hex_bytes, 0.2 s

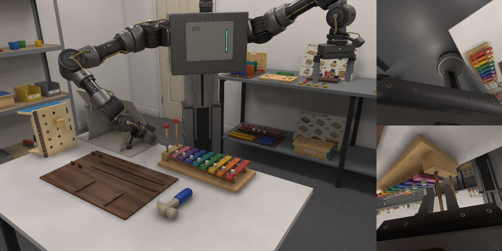R -115 540 1202, 75 57 33, -41 0 91, 24. L 498 243 1049, 0 100 0, -99 0 -14, 110. Base. Camera 643, -1 36 93, 100 3 0

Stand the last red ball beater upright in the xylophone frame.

87E7E66B8800800800C83800800800800800800000800800800
